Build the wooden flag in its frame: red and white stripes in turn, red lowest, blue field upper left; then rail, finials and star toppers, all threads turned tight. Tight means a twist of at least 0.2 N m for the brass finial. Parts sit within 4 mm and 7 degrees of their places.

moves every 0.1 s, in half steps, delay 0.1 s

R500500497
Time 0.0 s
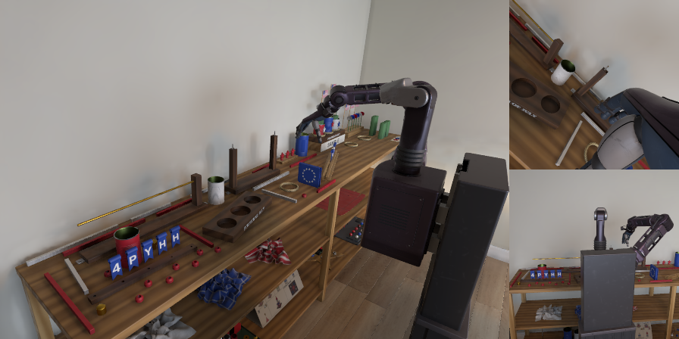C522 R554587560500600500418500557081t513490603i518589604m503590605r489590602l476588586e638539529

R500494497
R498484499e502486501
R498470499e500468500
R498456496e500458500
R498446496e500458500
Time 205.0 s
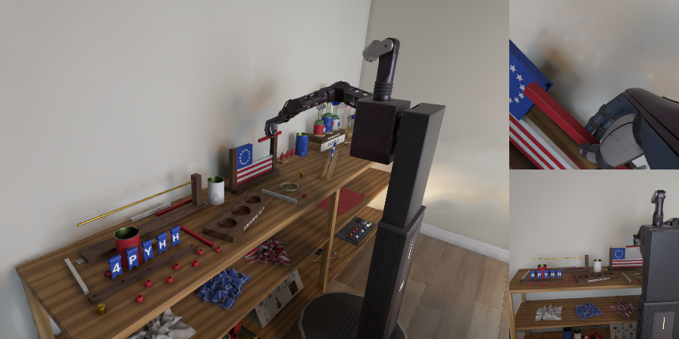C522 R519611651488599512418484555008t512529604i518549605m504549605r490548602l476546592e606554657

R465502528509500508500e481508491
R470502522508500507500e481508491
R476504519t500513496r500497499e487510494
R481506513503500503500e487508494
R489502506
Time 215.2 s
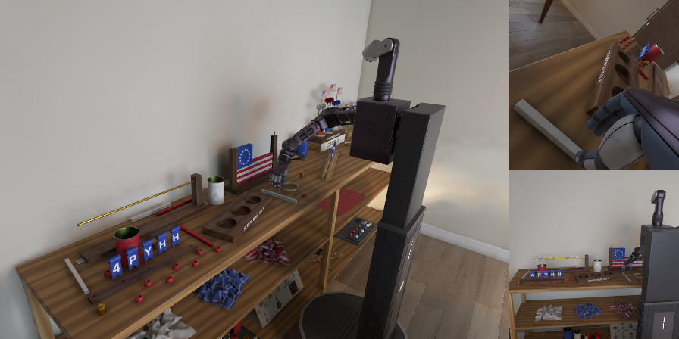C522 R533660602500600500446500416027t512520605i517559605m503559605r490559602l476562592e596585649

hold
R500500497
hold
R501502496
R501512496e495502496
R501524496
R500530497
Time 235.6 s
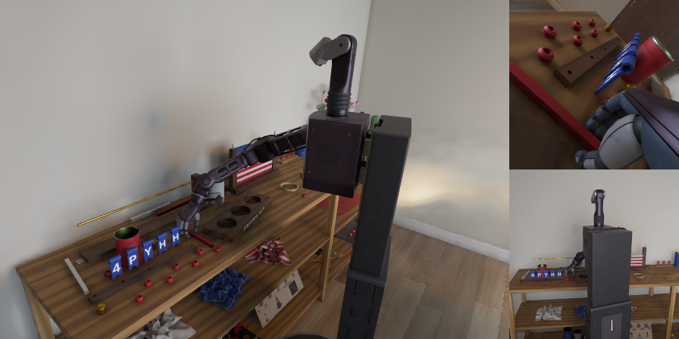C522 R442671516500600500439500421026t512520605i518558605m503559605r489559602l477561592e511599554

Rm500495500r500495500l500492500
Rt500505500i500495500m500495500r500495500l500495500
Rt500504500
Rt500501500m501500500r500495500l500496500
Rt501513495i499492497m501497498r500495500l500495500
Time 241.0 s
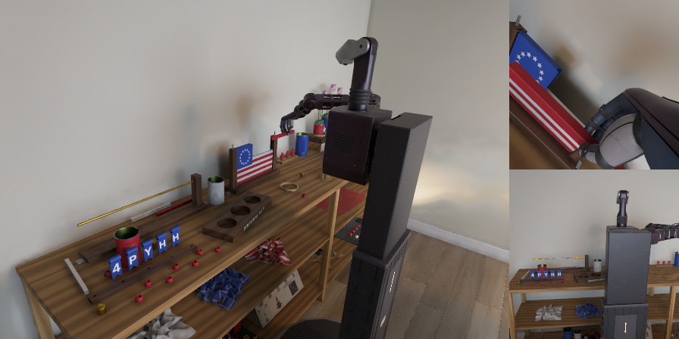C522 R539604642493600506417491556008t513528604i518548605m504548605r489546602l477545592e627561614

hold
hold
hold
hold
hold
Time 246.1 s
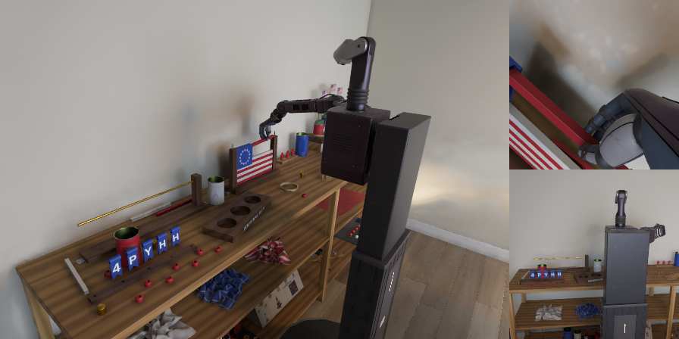C522 R515619664499600497417501556009t513527604i518548605m503548605r489549601l477545592e590565617

R501540498497500503500t501511497i500493497m500499499r500499500
R500540497m500498499
R500536497499500502500t501513496i499492497m500497499
R500530497t501515495i499491497r500499500
R500526497
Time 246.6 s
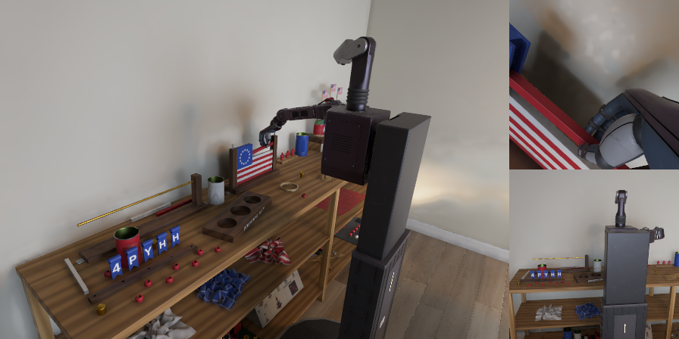C522 R515630664498600495417501556008t513527605i518548605m503548604r489548602l477545592e589571617

R500520497r500499500
R500516497
R500508497t501513496r500499500
hold
Rt501512496i500492497
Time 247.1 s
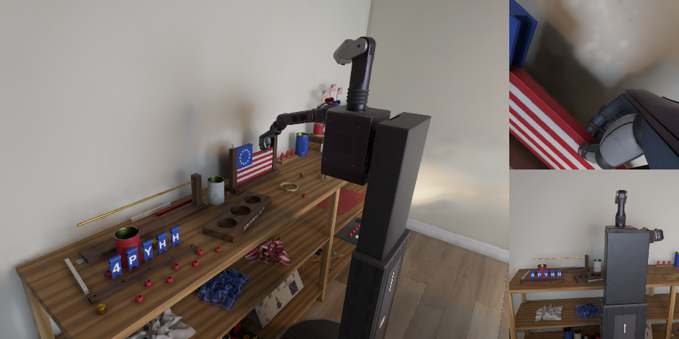C522 R515635664498600495417501556008t513528604i518548605m503548604r489547602l477545592e588574616

Rt500511496r500499500
Rt500508498i500494498m500499500
Rt500503500i499498500
Rt500499500i499501500m500501500r500502500l500501500
Rt500497500i500503500m500503500r500504500l500504500
Rt500496500i500505500m500506500r500506500l500505500
Rt500493499i500509499m500508500r500508500l500510500
R500498497t500496500i500507500r500508500
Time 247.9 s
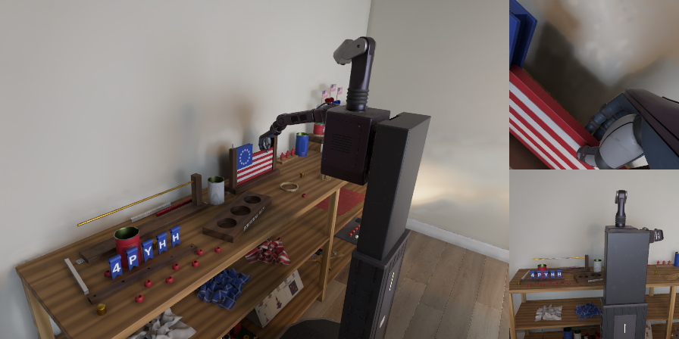C522 R515635664498600495417501556016t512523605i518552606m503552605r489552602l477549592e588574616

Ri500504500r500505500l500507500
R501496496l500506500
R501484493500498500500t500501500m500501501l500504500e507486501
R502472486500494500500e512482505
R501472474500488500500e521482503
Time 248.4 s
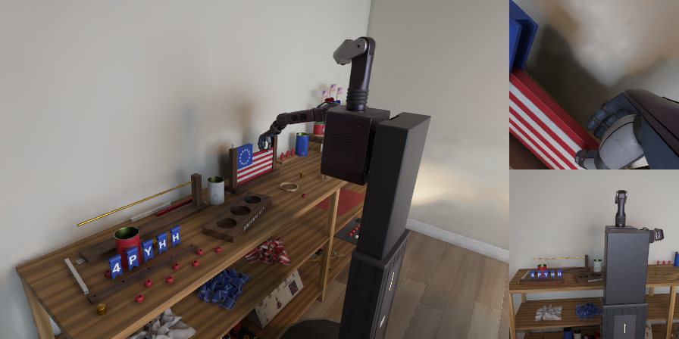C522 R515633664498600495417501555025t512521605i518558605m503557605r489558602l477560592e588573616

R503480463500482500500e527484502
R505488454502478501500e530492505
R506494447503474500500e531494503
R505496439501470498500
R505500430501466498500
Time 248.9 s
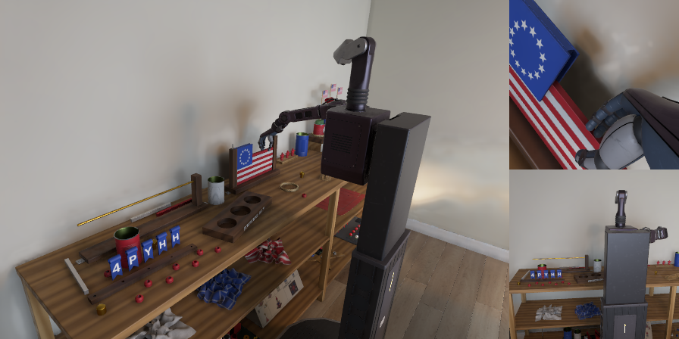C522 R516630653499600496407500538024t512521605i518558605m503558606r489558602l477560592e595569618

R504502425503464500500
R503502420503464500500
R497502415500464500500
R489502409500464500500
R483502401500464500500
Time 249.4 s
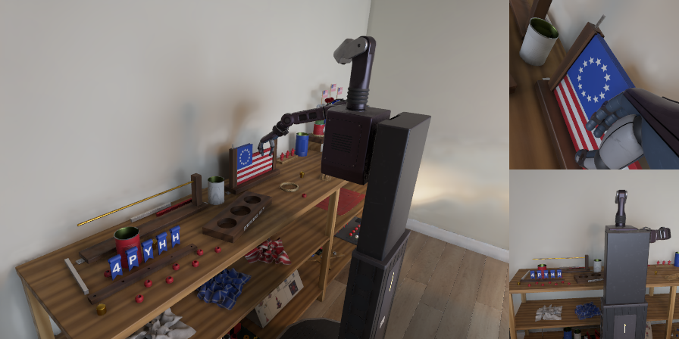C522 R516631633500600498400500506024t512521605i518558605m503558606r489558602l477560592e601570618

R478502400503466500500e484498500
R477502404503470500500e479494500
R480502416500476500500e474500499
R482502429500478500500e477500499
R485500444500482500500
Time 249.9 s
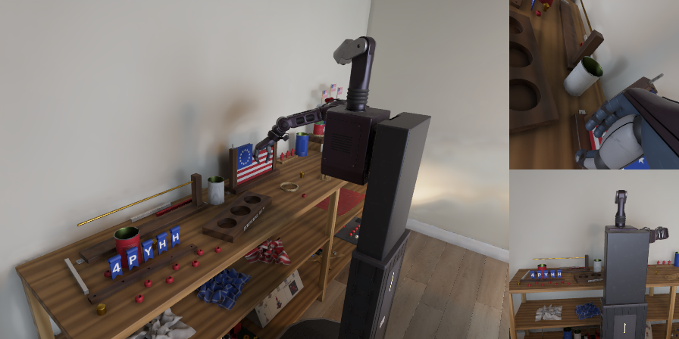C522 R511631609500600500402500478024t512521605i518558605m503558606r489558602l477560592e597569618

R492500467
hold
hold
hold
B500504502
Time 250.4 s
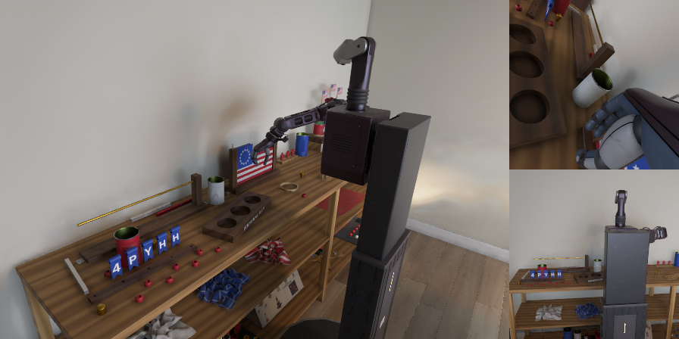C522 R509631603500600500404500473024t512521605i518558605m503558606r489558602l477560592e594569617

B501514508
B502529517
B503543526
B504553531
B504557533
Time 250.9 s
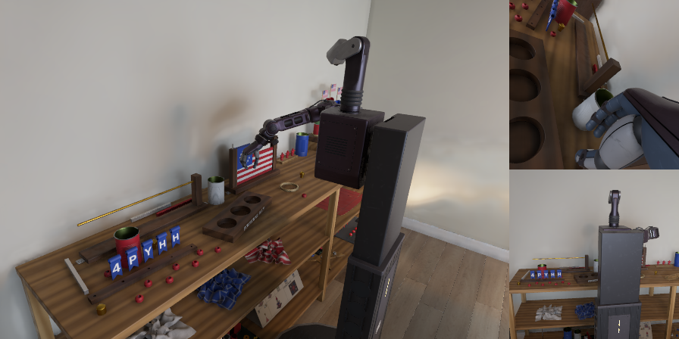C522 R493631588500600500406500467024t512521605i518558605m503558606r489558602l477560592e580569609

B504556532
B503550529
B502540524
B502527516
B501512508
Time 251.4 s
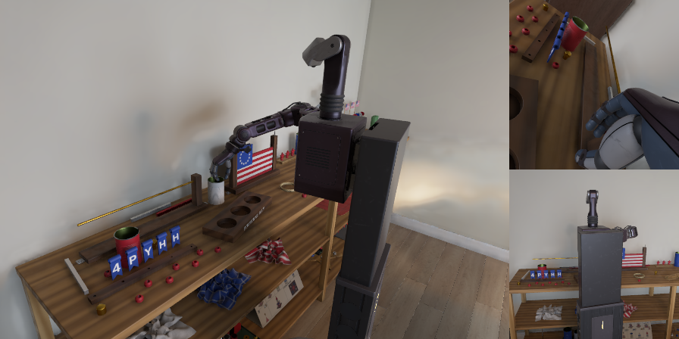C522 R466631557501600500410501457024t512521605i518558605m503558606r489558602l477560592e550569587

B502508505
B505517511
B508533520
B511546527
B513554532
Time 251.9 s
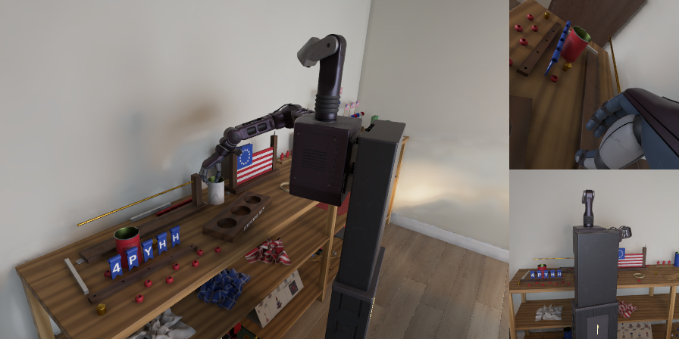C522 R455632545500600499412500453024t512521605i518558605m503558606r489558602l477560592e537569578

B513556533
B513554533
B511547529
B509536522
B505522513
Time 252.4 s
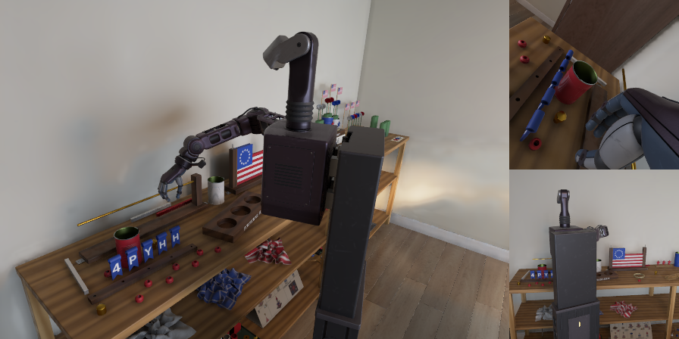C522 R426632508501600500418501443024t512521605i518558605m503558606r489558602l477560592e505569552

B503510506
B504509506
B509519513
B515534522
B520545529
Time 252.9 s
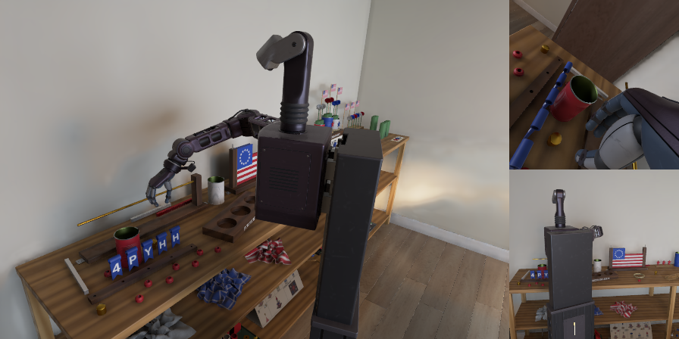C522 R419631498500600499420499439024t512521605i518558605m503558606r489558602l477560592e494569542

B523551533
B523553535
R504500505 B522549532
B518542527
B514531520
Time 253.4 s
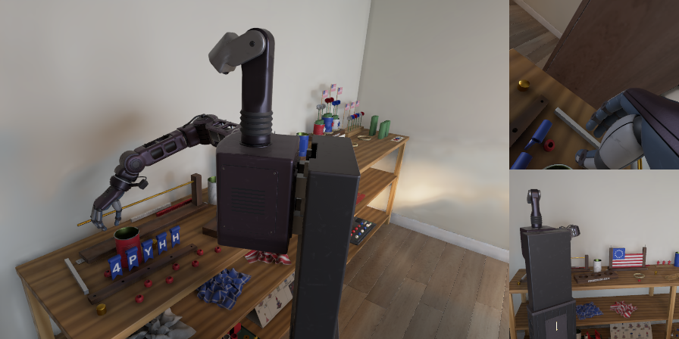C522 R390632459501600500429501430024t512521605i518558605m503558606r489558602l477560592e461569515

B508517512
hold
hold
hold
hold
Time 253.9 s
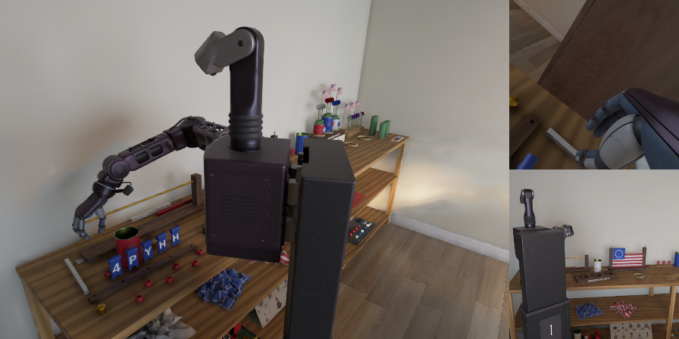C522 R386631450500600500431500428024t512521605i518558605m503558606r489558602l477560592e452569505

hold
hold
hold
hold
hold
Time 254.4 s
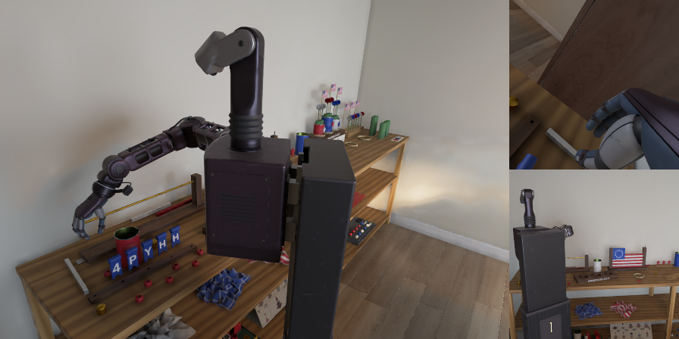C522 R385632450500600500431500428024t512521605i518558605m503558606r489558602l477560592e452569505

hold
R489516498t500498500i500501500m500502500r500502500l500502500
R473532501
R461548503t500499500i500501500l500501500
R453558504
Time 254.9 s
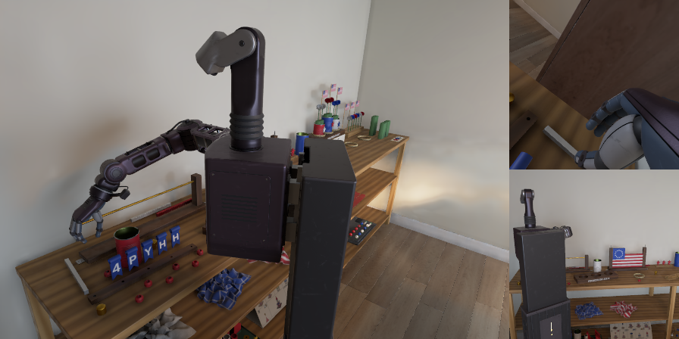C522 R381636450501600500431501428027t512520605i518559605m503559606r489559602l477561592e450571503

R446566504
R446572504
R454570503
R464566500
R476554498
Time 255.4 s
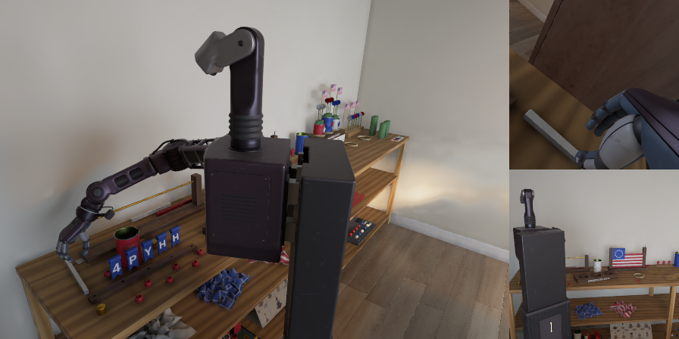C522 R368655452501600500431501428027t512520605i518559605m503560606r489560602l477561592e441585492

R488542496
R497524497501502502500
hold
hold
hold
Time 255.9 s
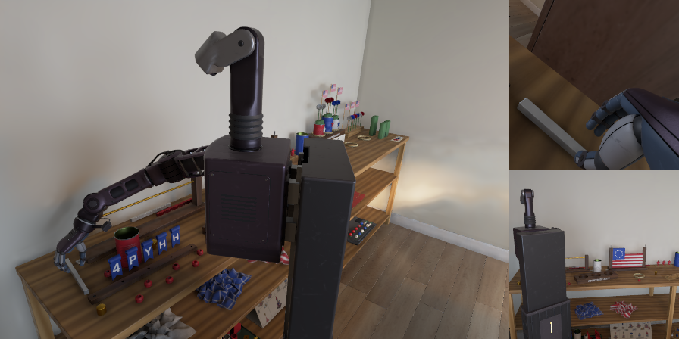C522 R365662451500600500430500428027t512520605i518559605m503560606r489560602l477561592e438592485

hold
R501498497
hold
R501496497
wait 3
R502512499
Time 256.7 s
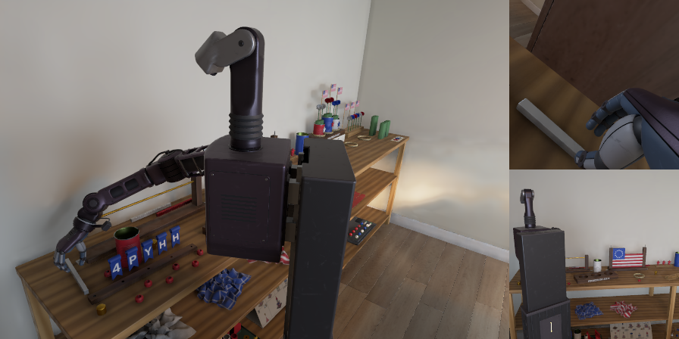C522 R365662451500600500430500428027t512520605i518559605m503560606r489560602l477561592e438592486

R502526499
R501532497
R501530497e497516484
R501526497501500502500e497512486
R501520497
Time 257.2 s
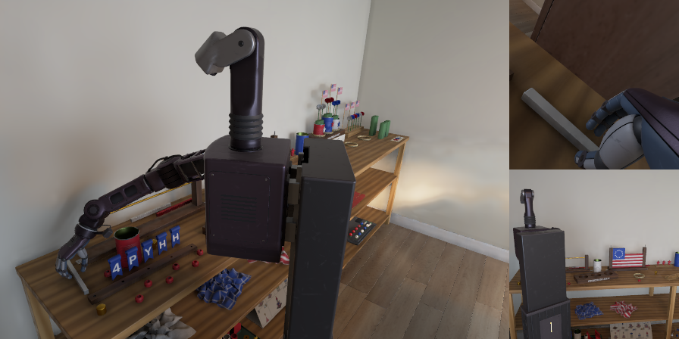C522 R365669452500600500430500428027t512520605i518559605m503560606r489560602l477561592e438596483

R501510497
hold
hold
Rt500506500i500495500m500493500r500494500l500494500
Rm500489500r500489500l500489500
Rt500505500i500494500m500494500r500495500l500495500
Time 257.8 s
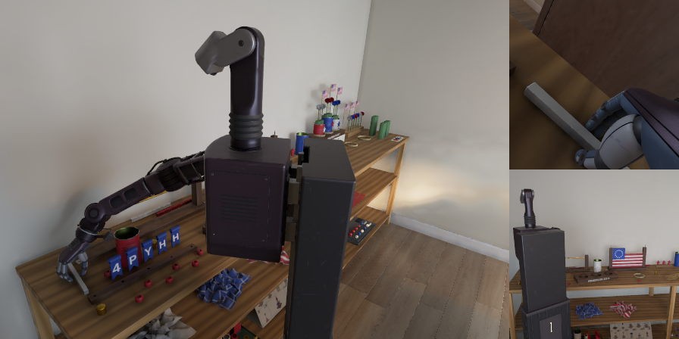C522 R365671451500600500430500428021t512522605i518556606m503556606r489557602l477558592e438597481

Rt500505500i500494500m500495499r500495500l500495500
Rt500504500i500495500
Rt500503499i500498499
Rt501513495i500493497m501495498r500494500l500494500
Rt502521492i499490496m501493498
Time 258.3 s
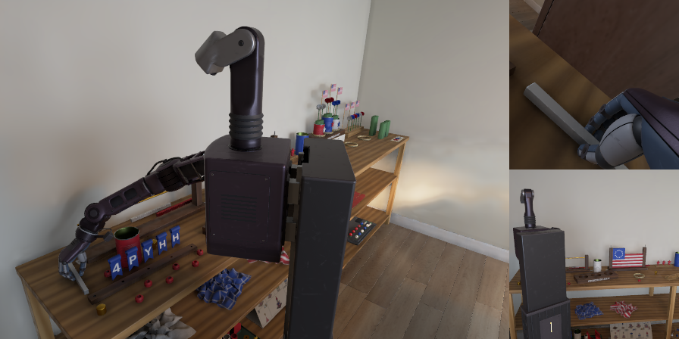C522 R365671451500600500430500428010t513528604i518550605m503550605r489549602l477551592e438597481

Rt503523490i499487495m501493497
R503486497t503525488i499486494m500492496r501495498
R503474497t502524489i500485494r501495498
R505464496t501522491m500493497
R510458492t500520492i499486495r501497499
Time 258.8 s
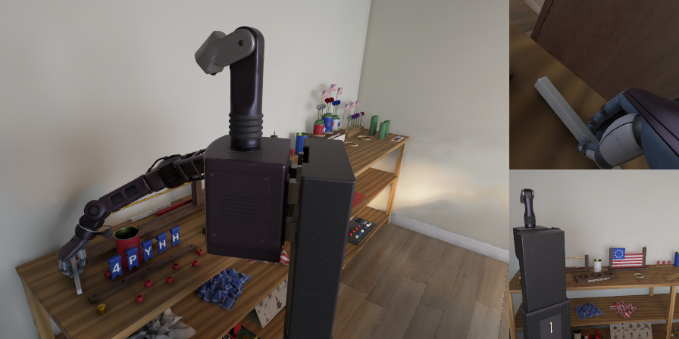C522 R365668451500600500430500428006t515530604i518550605m503548605r489545602l477546592e438595483

R515450488t499518493i498489496m500495498
R518442485t498515494i499491497m500496498r500498499
R521436482t498512496i500492498
R526428483t497510497i501493498m501497499r500499500e509442533
R530420494500506500500t497509497i500494498e515436537
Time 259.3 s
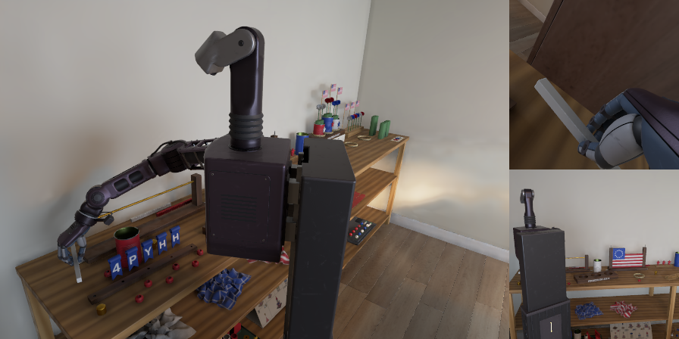C522 R370653448499600500430500428007t514529604i517550606m503548605r489545602l477546592e440585491

R531416510498514501500t497508497i500495498m500498499e525436542
R533420533498524501500t498507498i500496499
R533428552498530501500
R530436564496532501500t498510497i500494498r500497499
R527442571497534503500i500495498
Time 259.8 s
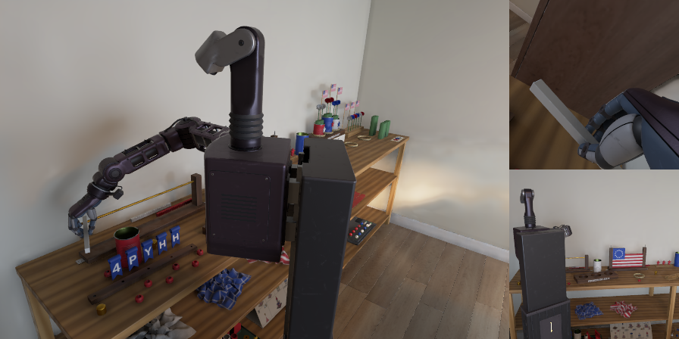C522 R377633456498600499418498443008t513528605i518550605m503548605r489546603l477546592e449569503

R525448572499536503500t498509497
R525448572499536503500
R525448572499534503500t498510497
R525446572501534502500t498511496
R524448570501534502500t498512496i499495498
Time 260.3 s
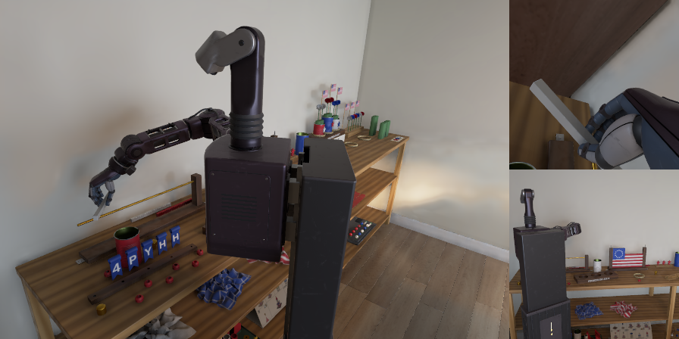C522 R384619476495600499404494472008t513528604i518549605m503548605r489545603l477546592e466564513

R523450568501534502500
R521454562501530502500t499512496i500494498m500497499r501497498
R521460554501526502500t499513495i500493498
R517468543501522502500t499514495
R512472534501518502500
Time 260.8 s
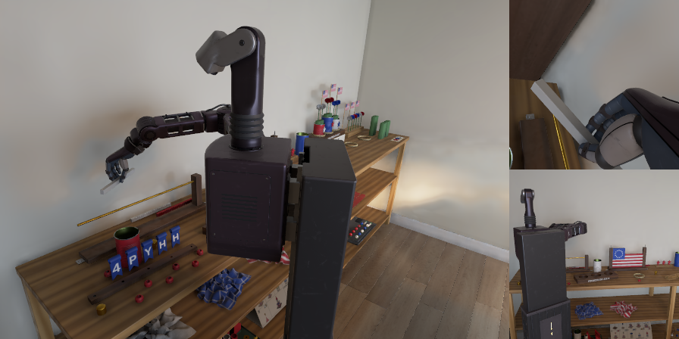C522 R390607494492600500400492500008t513529604i518550605m503548605r489545602l477546592e478562517

R507482519501510502500t498513495
Rt498512496
hold
Rt498511496
R501500497m501497499r500498499
